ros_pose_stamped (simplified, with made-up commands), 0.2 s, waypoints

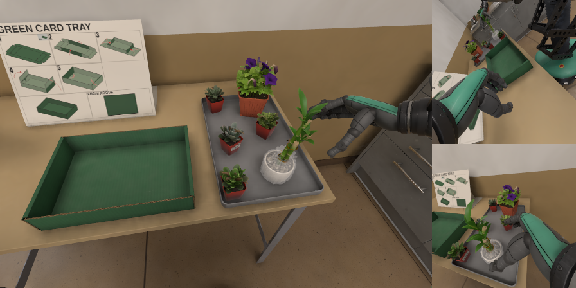R 426 -307 968, 6 70 -71, 100 -4 4, 96, tips 16 -14 122, 21 104 125, 4 109 124, -13 110 120, -28 106 100. L 483 471 964, 0 -7 -100, 2 100 -7, 37, tips 15 -21 124, 21 -73 126, 4 -73 125, -12 -73 121, -27 -75 109. Base. Head -10 40. Camera 142 -15 1283, 66 -13 -74, -17 -99 2
right_pose: {position: {x: 0.4264, y: -0.3074, z: 0.9683}, orientation: {x: -0.661, y: -0.647, z: -0.287, w: 0.249}}
right_gripper: {position: 0.0960}
right_thumb: {thumb_x: 0.0155, thumb_y: -0.0142, thumb_z: 0.1215}
right_index: {index_x: 0.0212, index_y: 0.1043, index_z: 0.1247}
right_middle: {middle_x: 0.0041, middle_y: 0.1090, middle_z: 0.1239}
right_ring: {ring_x: -0.0128, ring_y: 0.1096, ring_z: 0.1201}
right_little: {little_x: -0.0282, little_y: 0.1064, little_z: 0.1002}
left_pose: {position: {x: 0.4832, y: 0.4712, z: 0.9638}, orientation: {x: -0.011, y: -0.999, z: 0.037, w: 0.001}}
left_gripper: {position: 0.0370}
left_thumb: {thumb_x: 0.0151, thumb_y: -0.0208, thumb_z: 0.1242}
left_index: {index_x: 0.0211, index_y: -0.0728, index_z: 0.1255}
left_middle: {middle_x: 0.0042, middle_y: -0.0726, middle_z: 0.1254}
left_ring: {ring_x: -0.0125, ring_y: -0.0732, ring_z: 0.1215}
left_little: {little_x: -0.0273, little_y: -0.0752, little_z: 0.1094}
base: {forward: 0.0000, left: 0.0000, turn_left: 0.000}
head: {pan: -0.173, tilt: 0.700}

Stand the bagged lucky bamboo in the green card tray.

right_pose: {position: {x: 0.4196, y: -0.3056, z: 0.9225}, orientation: {x: -0.693, y: -0.598, z: -0.308, w: 0.261}}
right_thumb: {thumb_x: 0.0156, thumb_y: -0.0144, thumb_z: 0.1214}
right_index: {index_x: 0.0214, index_y: 0.1084, index_z: 0.1226}
right_middle: {middle_x: 0.0041, middle_y: 0.1091, middle_z: 0.1238}
right_ring: {ring_x: -0.0128, ring_y: 0.1098, ring_z: 0.1200}
right_little: {little_x: -0.0278, little_y: 0.1057, little_z: 0.1009}
left_pose: {position: {x: 0.4830, y: 0.4712, z: 0.9636}, orientation: {x: -0.011, y: -0.999, z: 0.037, w: 0.001}}
left_thumb: {thumb_x: 0.0152, thumb_y: -0.0207, thumb_z: 0.1242}
left_index: {index_x: 0.0210, index_y: -0.0723, index_z: 0.1256}
left_middle: {middle_x: 0.0042, middle_y: -0.0730, middle_z: 0.1253}
left_ring: {ring_x: -0.0122, ring_y: -0.0730, ring_z: 0.1214}
left_little: {little_x: -0.0273, little_y: -0.0750, little_z: 0.1091}
base: {forward: 0.0000, left: 0.0007, turn_left: 0.000}
head: {pan: -0.159, tilt: 0.700}
